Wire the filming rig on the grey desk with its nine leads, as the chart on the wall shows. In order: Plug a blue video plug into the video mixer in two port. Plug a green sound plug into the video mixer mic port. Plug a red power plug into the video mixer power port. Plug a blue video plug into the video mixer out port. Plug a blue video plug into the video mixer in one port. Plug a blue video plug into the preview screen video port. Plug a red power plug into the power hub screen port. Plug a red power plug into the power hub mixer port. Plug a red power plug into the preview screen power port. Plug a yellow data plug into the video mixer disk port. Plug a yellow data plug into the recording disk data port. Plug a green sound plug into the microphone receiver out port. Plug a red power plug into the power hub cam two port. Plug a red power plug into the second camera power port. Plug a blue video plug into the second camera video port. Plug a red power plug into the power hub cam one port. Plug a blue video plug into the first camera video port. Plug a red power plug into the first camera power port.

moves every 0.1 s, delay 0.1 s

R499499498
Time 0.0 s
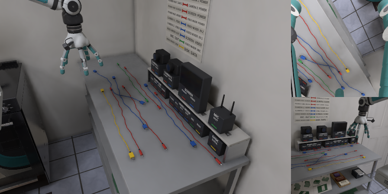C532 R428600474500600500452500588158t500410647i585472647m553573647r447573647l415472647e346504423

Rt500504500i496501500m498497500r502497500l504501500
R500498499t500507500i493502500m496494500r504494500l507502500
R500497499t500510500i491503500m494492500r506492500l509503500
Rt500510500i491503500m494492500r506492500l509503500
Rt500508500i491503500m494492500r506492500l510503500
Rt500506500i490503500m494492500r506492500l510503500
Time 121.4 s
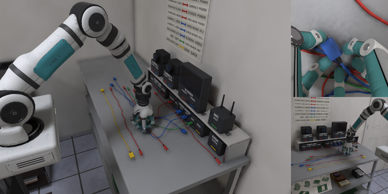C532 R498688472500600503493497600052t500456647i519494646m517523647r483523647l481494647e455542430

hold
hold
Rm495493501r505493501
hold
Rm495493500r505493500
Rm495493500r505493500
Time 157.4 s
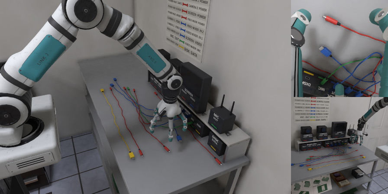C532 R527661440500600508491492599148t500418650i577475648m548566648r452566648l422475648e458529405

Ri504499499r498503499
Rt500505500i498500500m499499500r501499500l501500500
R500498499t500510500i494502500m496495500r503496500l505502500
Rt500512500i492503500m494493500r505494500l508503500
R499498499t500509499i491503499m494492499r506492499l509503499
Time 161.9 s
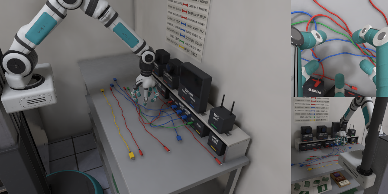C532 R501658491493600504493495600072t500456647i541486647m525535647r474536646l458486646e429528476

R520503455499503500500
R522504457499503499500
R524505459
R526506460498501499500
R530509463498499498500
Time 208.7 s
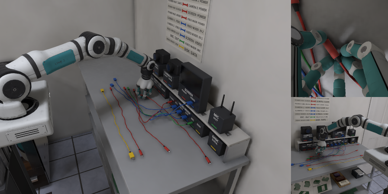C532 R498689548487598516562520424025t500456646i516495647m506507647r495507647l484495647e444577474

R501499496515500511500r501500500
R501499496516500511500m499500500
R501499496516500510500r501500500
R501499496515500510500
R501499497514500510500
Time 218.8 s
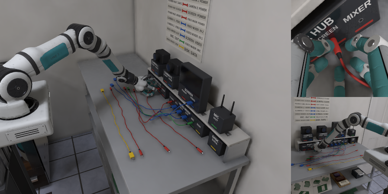C532 R514683561577556530448583478036t500474647i526492647m515520646r485521646l474492647e429571484

R497496498t500494500i505498500m503506500r496505500l495498500
R494492497t500491500i508497500m505508500r495508500l492497500
R490484495t500490500i510497500m507509501r494509500l490497500
R486476493t500489500i511497500m507509501r493509500l489497500
R479471491t500491500i509497500m506508500r494508500l491497500
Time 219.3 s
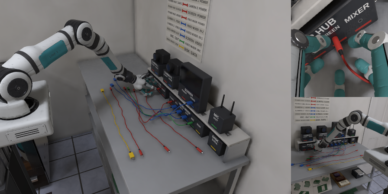C532 R511678559577556530448583478057t500463647i534489647m521529647r479529646l466489647e428567484

R474470489500499501500r496505500
R475475490498494504500
R478482492496489507500
R480487493496486508500
R480488495496486509500
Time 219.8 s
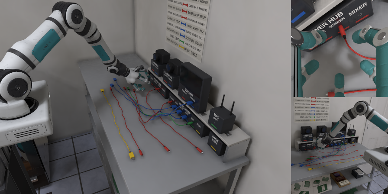C532 R498666555569562536446578469072t500456647i541486647m526536646r474536646l458486647e422548478

R480489496496486509500
R481489498496485508500
R483491499496485508500
R484492500496485508500
R486493501496485508500
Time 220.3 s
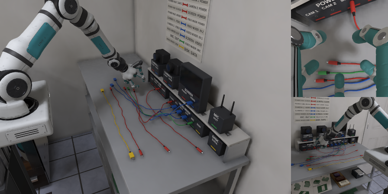C532 R488661554547575547447566448073t500456647i542486647m526536646r474536646l458486647e421537470

R486493502496485507500
R488494504495485507500
R489497504495485506500
R491498504494485505500
R492499505493485505500
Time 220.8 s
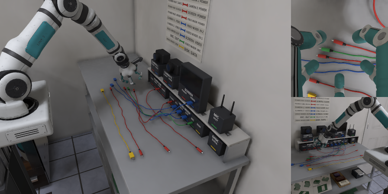C532 R480659556524584549458554427073t500456647i542486647m526536646r474536646l458486647e422534467

R494500506493486505500
R495501507493486504500
R496503507492485503500
R497504507491485502500
R499506507491486502500
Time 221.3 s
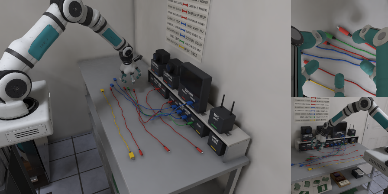C532 R477661560505592539478539411073t500456647i542486647m526536646r474536646l458486647e425539470

R500507507491487502500
R502509506490487501500
R503511506489487500500
R505513506489488499500
R507514505489488498500
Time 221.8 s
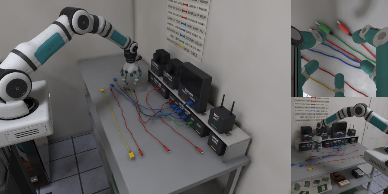C532 R477666564496598520501520402073t500456647i542486647m526536646r474536646l458486647e428553477

R508516504488489497500
R509518503489490496500
R506516501493494497500
R502512498
R499506498
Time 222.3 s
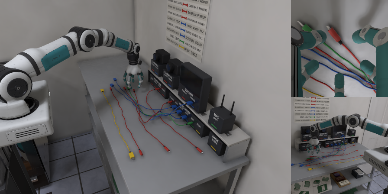C532 R482676566500600502518502402073t500456647i542486647m526536646r474536646l458486647e430574485

hold
hold
hold
Ri492503502m494492501r506492501l508503502
hold
Ri492503502m493491500r507491500l508503502
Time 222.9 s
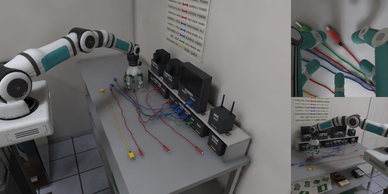C532 R482677566500600502518502402067t500456647i538488648m524532647r476532647l461488648e430575485

Ri492503501m494492499r506492499l508502501
Ri490503500r504495499l509503500
Ri489503499l511503500
Ri488504498l512504498
Ri489503497l512504497
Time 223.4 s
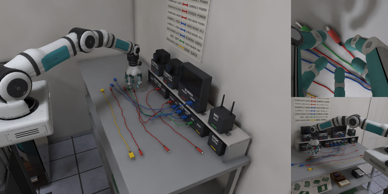C532 R482677566500600502518502402052t500456647i525492649m517523646r483524646l475492649e430575485

hold
Ri496501499
hold
hold
R500506498499500500500
R500514498498500500500
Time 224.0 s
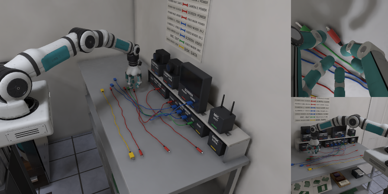C532 R482677566500600502518502402052t500456647i516495647m516523646r483523646l485495646e430575485

R499518498497500500500
R499516499497500500500
R499512499
R499508498
R499505499
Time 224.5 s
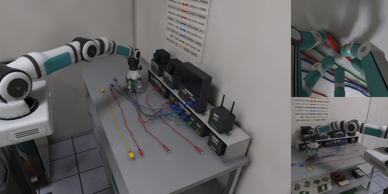C532 R482686566500600497518498402052t500456647i515495647m516523646r483523646l485495646e430587486

R499505499
hold
hold
R499500498
hold
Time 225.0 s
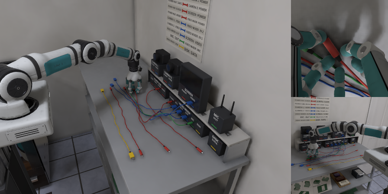C532 R482688566500600498518498402052t500456646i515495647m516523646r483523646l485495646e430589486

hold
hold
Rm495493501r505493501
hold
Rm495493501r505493501
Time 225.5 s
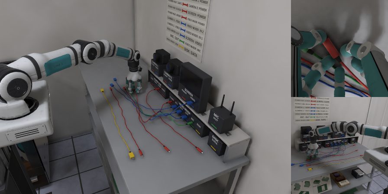C532 R482688566500600498518498402050t500455646i515495647m516522647r484522647l485495646e430590486

Rm495493500r505493500
Rm495493500r505493500
Rm495493499r505493499
Rm495493498r505493498
hold
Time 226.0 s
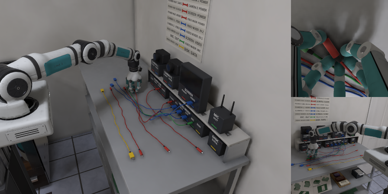C532 R482688566500600498518498402032t500456646i515495647m508511648r492512648l485495646e430590486

Rm498497499
hold
hold
hold
R499500497505500500500
R499500496510500501500
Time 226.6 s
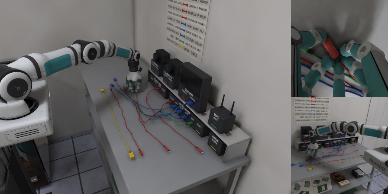C532 R482688566500600499518499402027t500455646i516495647m507507647r493508647l485495646e430590486

R499498496511501502500
R500498497512500502500
R500498497515500502500
R499498496517500502500
R500498495518500502500m498500500r503498500
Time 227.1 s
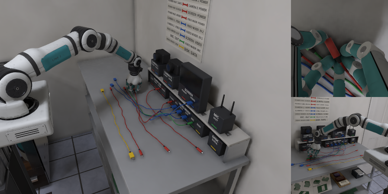C532 R482688566495597523517524404026t500456647i516495647m506507647r494507647l485495646e433573482

R500498495518500503500r504497499
R500499495518500503500m498500499
R500499495519500503500m497500499r504496498
R500499495519500503500m498500499r502499499
R501499496517500502500r500500499
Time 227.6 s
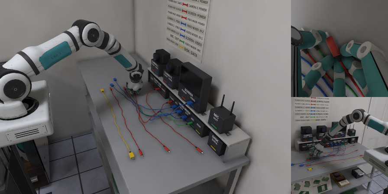C532 R482688564490583554514555418025t500456647i516495647m506507647r495506647l485495646e438565476

R500499498511500501500
Rm499500500
hold
Rr501500500
hold
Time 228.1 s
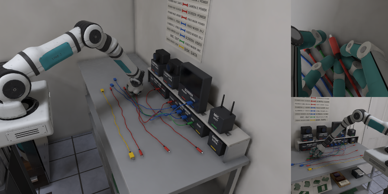C532 R482688564488576564513565426025t500456647i516495647m506507647r495506647l485495646e441566473

hold
Rm499499499
hold
Ri491503498l509503498
hold
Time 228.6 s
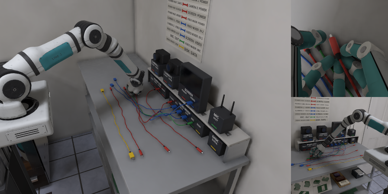C532 R482688564488576564513565426026t500456647i515495647m506507647r494507647l485495646e441566473

Ri490504497l510503497
hold
hold
Rl506503497
hold
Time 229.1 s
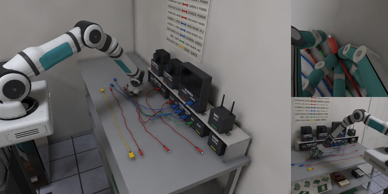C532 R482688564488576564513566426027t500456647i510496647m506508648r494508648l490496647e441566473

hold
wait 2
R500497499
R500495498501500500500
R500492497501502500500
R499489496501504500500
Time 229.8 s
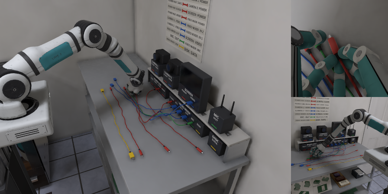C532 R482687564489575565513566426028t500456647i510496647m507509648r494508648l490496647e441565473

R499482495501506500500
R498476492501509500500
R492470487501512500500
R486469482500513500500
R489480487500509500500
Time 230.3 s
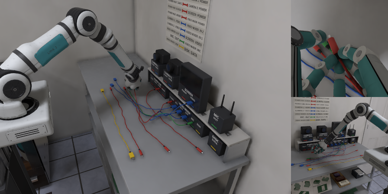C532 R480675560500574567500567426028t500456647i510496647m507509648r494509648l490496647e437552470

R495493495
hold
hold
hold
hold
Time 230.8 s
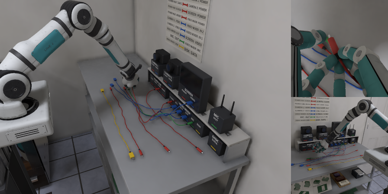C532 R479672558503574567496567426028t500456647i510496647m507509648r494509648l490496647e434546468

B500496500
R500499498 B500485500
B499470500
B499456500
B499447500
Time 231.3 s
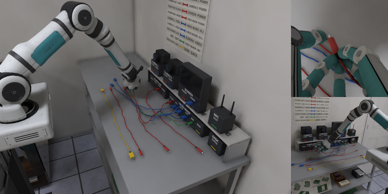C532 R482672550503574567496567426028t500456647i510496647m507509648r494509648l490496647e436545462

B499446500
B499450500
Rl511505494 B499459500
Rl514506492 B499472500
Ri492503495l514507491 B500488500
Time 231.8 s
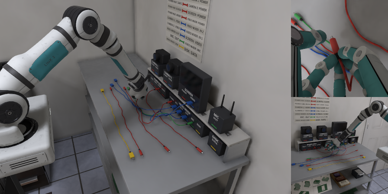C532 R492672524503574567496567426028t500456647i510496647m507509648r494509648l491497647e446546437

Ri486505492l515507490
Ri484505490l516508488
hold
hold
Rl516506488
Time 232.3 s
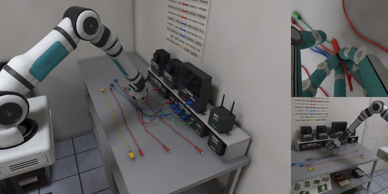C532 R492672524503574567496567426030t500456647i511498647m507510648r494510649l492498646e448546434

hold
hold
R498496503497507500500
R496492506494513500500
R494491508493516499500
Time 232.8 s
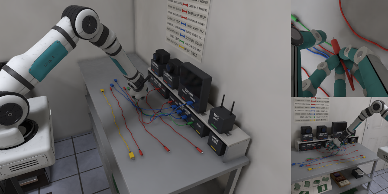C532 R493671524508576564491565424030t500456647i511498647m507510648r494510649l493499646e446545434

R495493507494517498500
R496495507495517498500
R496496507496517497500
R497498507498516496500
R497501507499517496500
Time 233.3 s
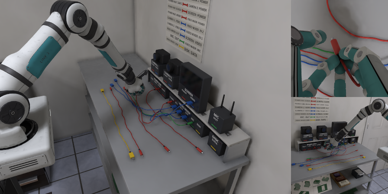C532 R491669529529581551469558425030t500456647i511498647m507510648r494510649l493499646e437541439

R498502506500517495500
R500502507502516494500
R502504507503516494500
R504505507504516494500
R506506507505516493500
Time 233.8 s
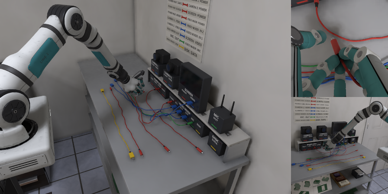C532 R492671533551576540453564439030t500456647i511498647m507510648r494510649l493499646e431546446

R508507506506515493500
R510508507507514493500
R512508507507514492500
R516511508508513492500
R521513509509512493500
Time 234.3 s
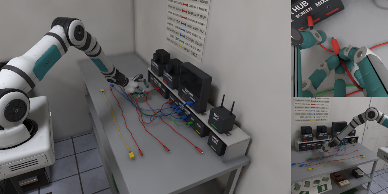C532 R498676538570564532448576462030t500456647i511498647m507510648r494510649l493499646e428558453

R530516511509509494500
R535517513508506496500
R529511510
R518502506
R508498502
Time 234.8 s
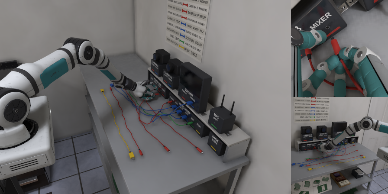C532 R514683545578555530449583478030t500456647i511498647m507510648r494510649l493499646e433578457

R502498500
hold
R499499499501500499500
hold
hold
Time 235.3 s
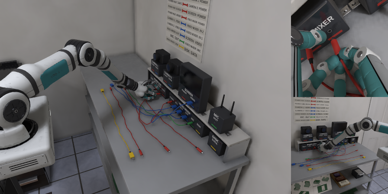C532 R515683545578554531450584479030t500456647i511498647m507510648r494510649l493499646e434580457

R504498500500501498500
R507498502500502496500
R506499502500501496500
R504499501
R504498500
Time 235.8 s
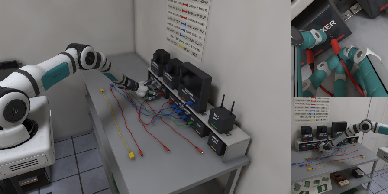C532 R517683547581551529454586479030t500456647i511498647m507510648r494510649l493499646e434584458

R504498500
R504499500
R505498501
R506498501
R507497501
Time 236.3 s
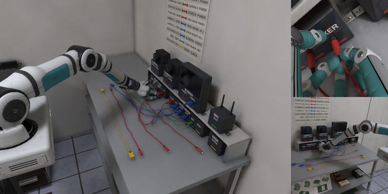C532 R519683548581551529454586479031t500456647i511500647m507511649r494511649l493500645e434586457

R509496501l506498498
R510496502l508496497
R511496502i487500493l510495496
R512496501l510495496
R508497499
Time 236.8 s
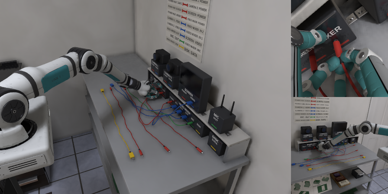C532 R521683549581551529453586479033t500456647i510503645m506513649r493512650l492501645e435588457

R503499497l508495497
R500500497
R499500496
R499499496
hold
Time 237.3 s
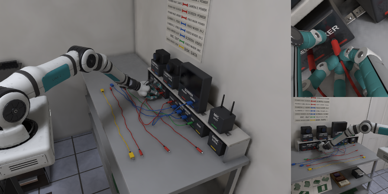C532 R520683548581551529453586479031t500456647i510500646m506512649r493511649l492498646e435587457

hold
R503497499
R506497500
R508497501l508497497
R509496501
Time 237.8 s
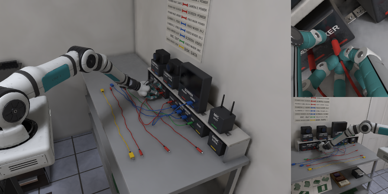C532 R520683548581551530453586479031t500456647i510500646m506511649r493511649l492499646e435587457

R509497500
R508497500
hold
hold
R509498498i489500494
R510499497
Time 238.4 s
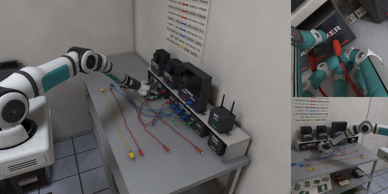C532 R520683548581551530453586479032t500456647i510502645m506512649r493511649l492499646e435588457

R512499498
R511499499
R511497500
R512497500
R509498499
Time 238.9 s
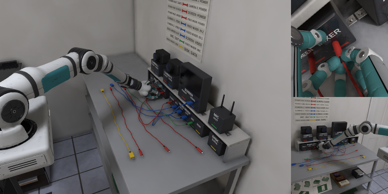C532 R522683548581551530453586479032t500456647i511502646m507513649r494512649l493501645e436589457

R506499498
R503500497
R500500496
R499500495
R498500495
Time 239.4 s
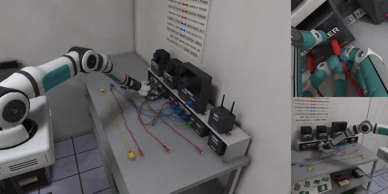C532 R521683548581551530454586479031t500456646i511499646m507511649r493511649l492498646e435588457

R498499495l508498496
Ri489504494
Ri490504494l508500496
Ri490503494
Rt500513501i506497499m505506499r495507499l491496500
Rt500518500i519493499m509511498r492512498l479495498
